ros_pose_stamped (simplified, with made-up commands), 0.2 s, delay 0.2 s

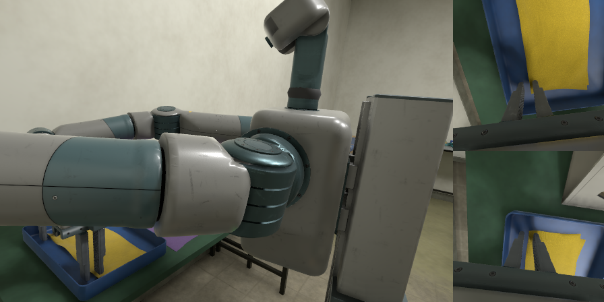R 665 159 24, 0 0 -100, -19 -98 0, 20. L 439 204 24, 0 0 -100, -19 -98 0, 20. Base. Camera -27 553 448, 39 -89 -23, -90 -42 8
right_pose: {position: {x: 0.6654, y: 0.1593, z: 0.0242}, orientation: {x: 0.995, y: -0.097, z: -0.002, w: 0.001}}
right_gripper: {position: 0.0198}
left_pose: {position: {x: 0.4391, y: 0.2039, z: 0.0242}, orientation: {x: -0.995, y: 0.098, z: 0.000, w: 0.000}}
left_gripper: {position: 0.0196}
base: {forward: 0.0000, left: 0.0000, turn_left: 0.000}

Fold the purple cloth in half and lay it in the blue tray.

right_pose: {position: {x: 0.6666, y: 0.1676, z: 0.0262}, orientation: {x: 0.995, y: -0.097, z: -0.001, w: 0.001}}
left_pose: {position: {x: 0.4399, y: 0.2122, z: 0.0262}, orientation: {x: -0.995, y: 0.097, z: 0.000, w: -0.001}}
base: {forward: 0.0000, left: -0.0001, turn_left: 0.000}
